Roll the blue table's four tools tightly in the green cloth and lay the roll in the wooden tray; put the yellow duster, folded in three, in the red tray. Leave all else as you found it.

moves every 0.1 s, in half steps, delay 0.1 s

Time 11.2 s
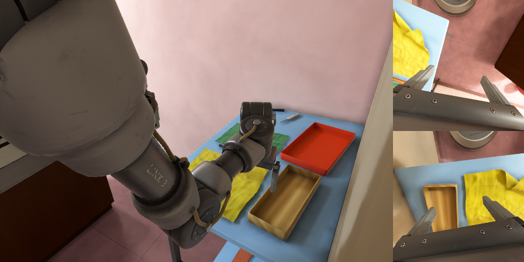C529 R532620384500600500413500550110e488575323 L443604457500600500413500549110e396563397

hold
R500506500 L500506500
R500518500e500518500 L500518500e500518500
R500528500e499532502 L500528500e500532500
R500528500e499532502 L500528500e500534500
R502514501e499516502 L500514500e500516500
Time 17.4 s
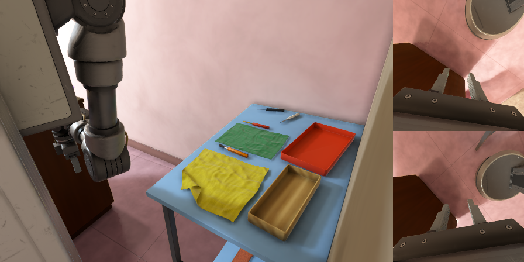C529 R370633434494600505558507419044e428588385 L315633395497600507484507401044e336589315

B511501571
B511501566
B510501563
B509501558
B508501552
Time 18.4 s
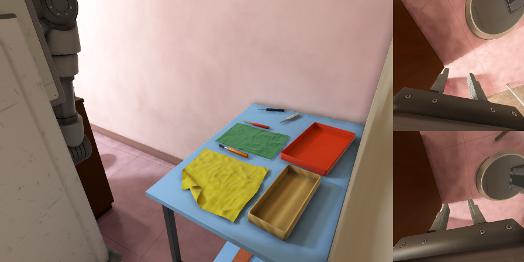C529 R324634419493600502585507448044e399588396 L289634361494600506524507403044e339589297

B502501514
R503500502 L501498503 B501501508
B501501502
B502501497
B505501492
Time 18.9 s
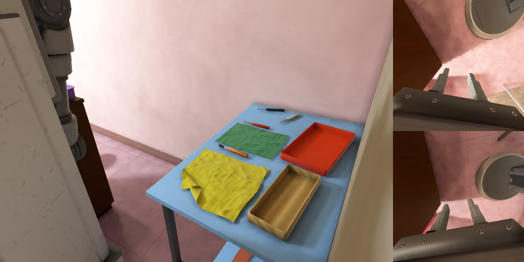C529 R320634416493600502588507453044e396588396 L287633357494600505528507404044e340589295

B508501487
R497500501 B511500483
B514500478
R499500502 B516500474
B519500470
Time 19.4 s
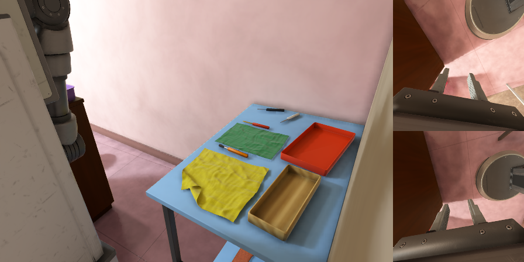C529 R319634423493600503585507448044e394588399 L283633365494600506523507403044e332589302

B522500466
R500500500 B524500462
B526499457
B529499452
R502500501 L501500503 B532499449
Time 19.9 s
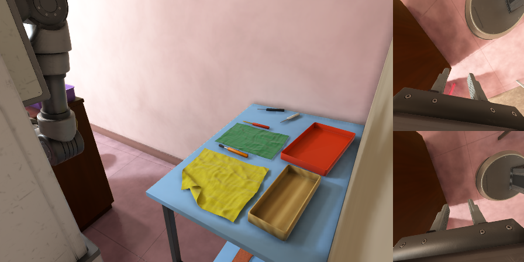C529 R319633436493600503579507440044e391588405 L278633383495600506513507401044e320589314

B534498446
B537498441
L502500501 B539497439
B541497437
R502500501500502500500 B543497434
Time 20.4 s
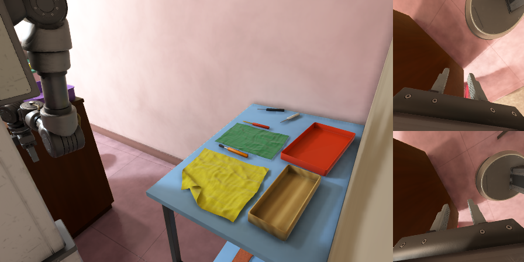C529 R325633462494600505565507424044e389588417 L273634418496600507492507401044e298589345

B545496434
B547496431
B549496430
B550496429
R502500501 B552495426
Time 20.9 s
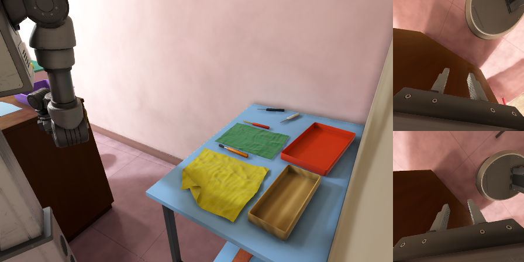C529 R339633490496600506543507410044e389588431 L278634461498600508467507406044e283589385

B553495425
B555495424
B556495423
B556495422
B558494420
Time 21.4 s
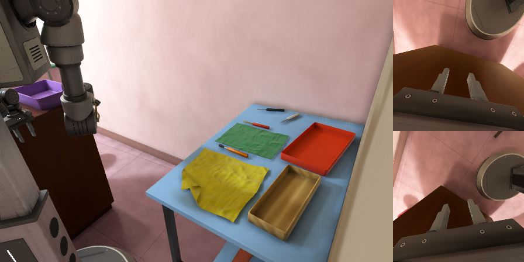C529 R360634515497600507518507402044e393588443 L293634503500600508444507418044e279589423

B560494418
L503500502 B559494419
B560494418
B561494417
B561494416
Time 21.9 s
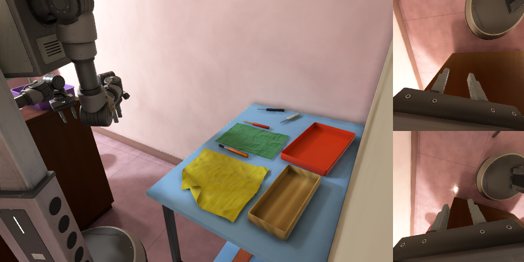C529 R393634537500600507486507401044e402588459 L327634547503600507421507440044e288589475

B561494415
B561494416
B562494416
B561494417
B561495418
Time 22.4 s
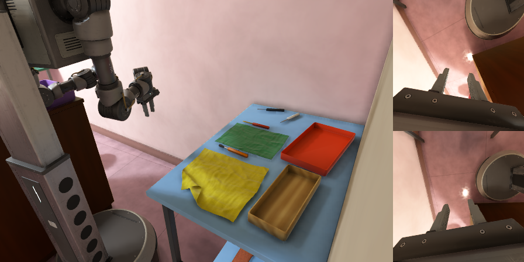C529 R438633548502600507451507413044e419588472 L379634581505600506404507473044e321589533

B561495418
B561495417
B560495417
B560495419
B559495420
